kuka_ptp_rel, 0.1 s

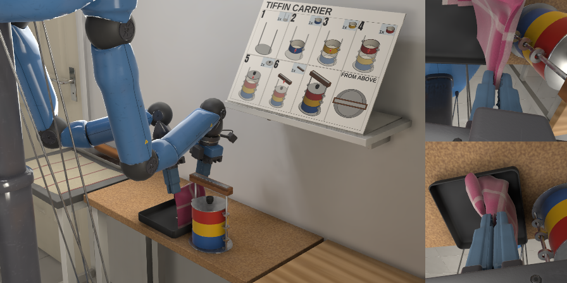R joints -5 6 102 9 -112 -168, 450 -152 144, -8 13 -99, -8 -99 -13, 5. L joints -47 8 99 13 -96 47, 341 -141 143, -4 -28 -96, -5 -96 28, 9. Torso joints 772. Base. Camera -792 -1335 876, 69 64 -34, 68 -74 0

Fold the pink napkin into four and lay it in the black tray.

R: PTP_REL {A1 -0.28, A2 -0.84, A3 3.19, A4 1.92, A5 -0.20, A6 1.07}
R: GRIP(4.2)
L: PTP_REL {A1 -0.58, A2 -0.37, A3 3.17, A4 -2.15, A5 -3.21, A6 0.68}
L: GRIP(4.5)
